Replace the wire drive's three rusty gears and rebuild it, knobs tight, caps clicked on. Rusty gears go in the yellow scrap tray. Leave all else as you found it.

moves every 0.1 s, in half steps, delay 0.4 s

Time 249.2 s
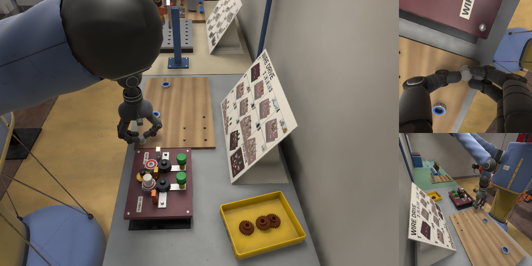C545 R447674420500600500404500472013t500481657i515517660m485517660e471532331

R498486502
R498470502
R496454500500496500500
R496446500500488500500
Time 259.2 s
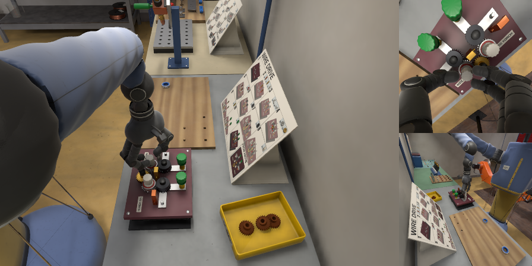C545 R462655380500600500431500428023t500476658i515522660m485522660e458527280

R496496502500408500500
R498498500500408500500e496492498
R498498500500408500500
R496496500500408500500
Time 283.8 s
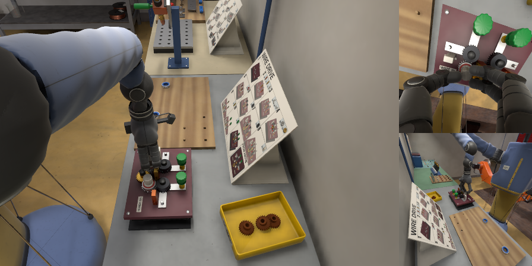C545 R462655380500600500515500401013t500482658i515516660m485518661e457524281

R496498502498594500500
R496498502498594500500i500492496m500490495e506516495
R496498502500594500500t500509496m500489495
R496498502500594500500t500509495i500491495e501512494
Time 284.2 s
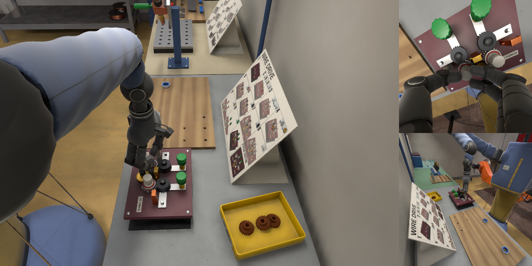C545 R462655379500600501445500416013t500482658i515516660m485518661e458526280

R496498502500594500500t500510495m500489494
R496498504498594500500
R496498504498594500500e504512498
R496498504500594500500
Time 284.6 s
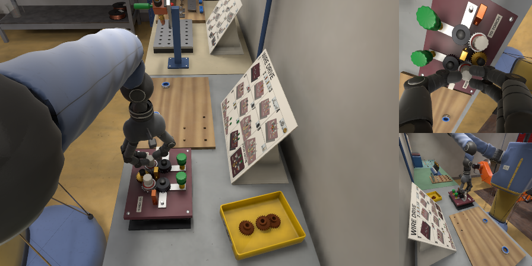C545 R462655379500600500404500474013t500482658i515516660m485518661e458529278

R496498504500594500500t500509495e501512494
R496498504500594500500i500492495
R496498504498594500500t500509496e504512498
R498498504500594500500m500490495
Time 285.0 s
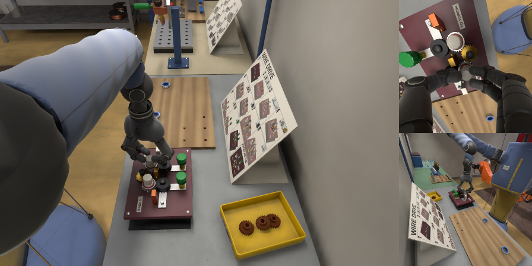C545 R462655379500600500410500544012t500482658i515515660m485518661e459531278

R498498504500594500500e501510494
R498498504500594500500
R498498504500594500500
R498498504500594500500e501512494
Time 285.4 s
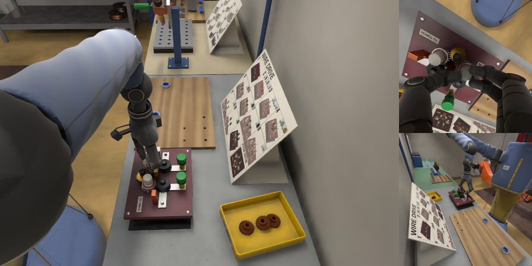C545 R462655379500600500462500593013t500481658i515515660m485518661e459533278

R500498504500574500500
R500498502500536500500t500508496i500496497
Ri500498498
R502498502
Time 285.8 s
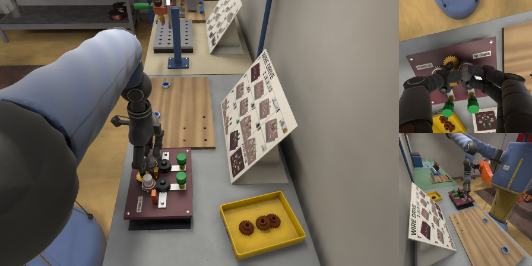C545 R461655379500600500532500595012t500481659i515513659m485518661e460535277

Rt500507497i500500499
R502498502500516500500m500490495e494484499
R502498502500544500500e490470503
R502498502500546500500
R502498502500524500500t500506497i500502500
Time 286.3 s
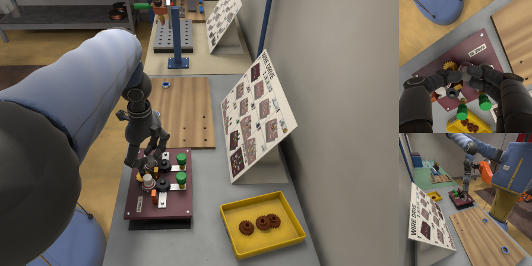C545 R461655379500600500554500584011t500481659i515511658m485518661e460536277

R502498500i500503501
hold
Rm500490494
Rt500503499i500502501m500495498
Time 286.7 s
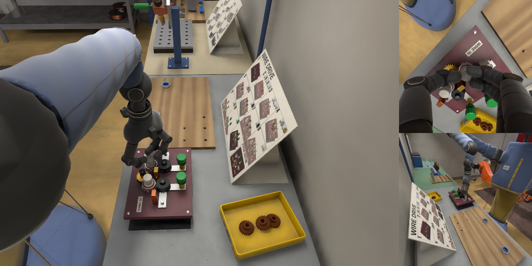C545 R461655379500600500572501569010t500481659i515510657m485519661e459532279

Rt500499500i500501500m500499500
Rt500498500i500502500m500501500
Rt500497500i500504500m500503500
Rt500496500i500505500m500505500
Rt500495500i500512502m500505500
Rt500497500i500515503m500503499
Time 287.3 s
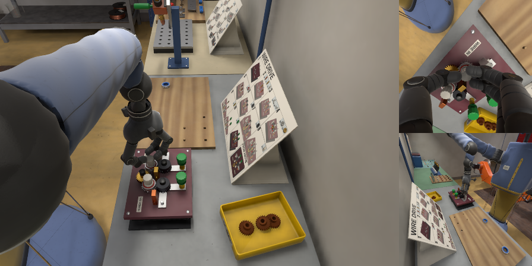C545 R461655380499600500574501567011t500481658i515509657m485519661e459532279

Ri500513503m500501499
Ri500505502
R496496502i500500501
hold
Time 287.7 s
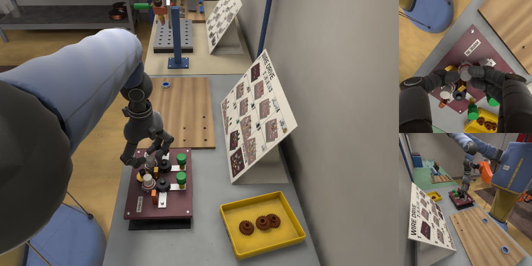C545 R462655379500600500574500567022t500476658i515517658m485523661e459532278

hold
R498488500m500499500
R498474500
R496452502e485474490
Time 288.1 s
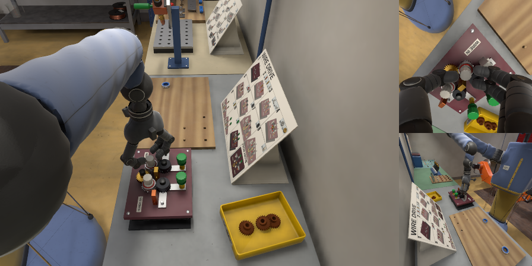C545 R462655379500600500574500567026t500475658i515524660m485524660e459532278

R496424502e476460487
R496404502e472456483
R496398502e468452483
R498404502e463438492
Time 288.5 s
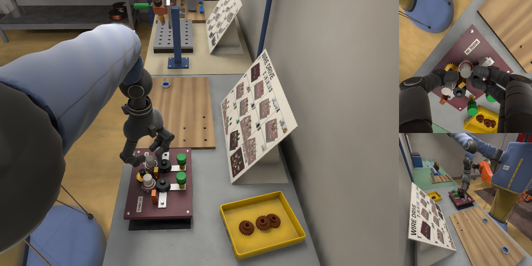C545 R462651379500600500574500567026t500475658i515523660m485523660e458531278

R498418504e460430498
R498440504e470450499
R498464502e483478496
R500482500500502500500e493496495
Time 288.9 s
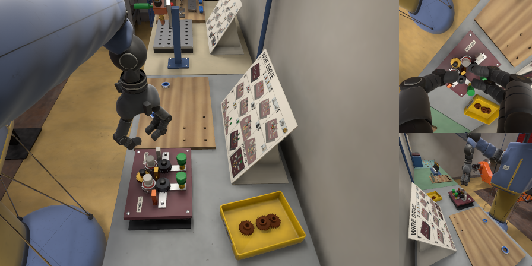C545 R462631379500600500574500567025t500475658i515523660m485523660e452520275

hold
hold
hold
hold
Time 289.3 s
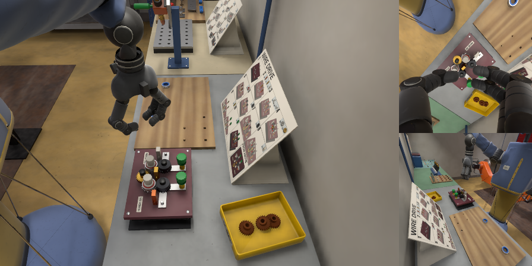C545 R462620379500600500574500567025t500475658i515523660m485523660e445509275

hold
hold
hold
hold
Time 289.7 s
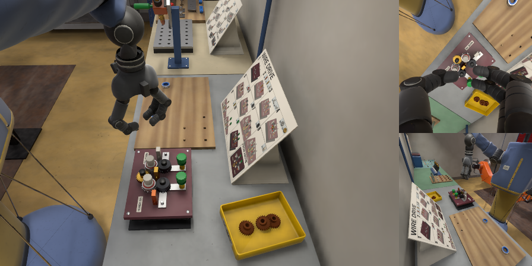C545 R462620379500600500574500567025t500475658i515523660m485523660e445508275

hold
hold
hold
hold
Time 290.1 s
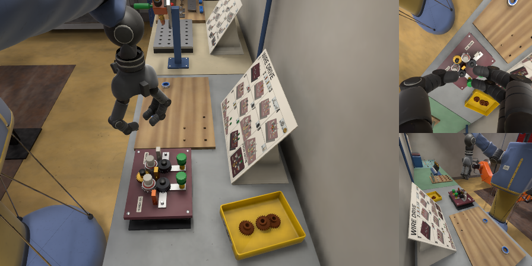C545 R462620379500600500574500567025t500475658i515523660m485523660e445508275

done
